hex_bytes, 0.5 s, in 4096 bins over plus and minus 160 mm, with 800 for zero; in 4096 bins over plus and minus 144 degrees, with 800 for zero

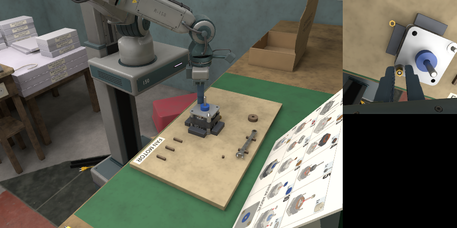R 72 444 755, 0 100 -1, -12 -1 -99, 15. Camera 545, -3 55 83, 100 5 0

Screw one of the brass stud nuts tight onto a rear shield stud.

8008008008008007FCFFE
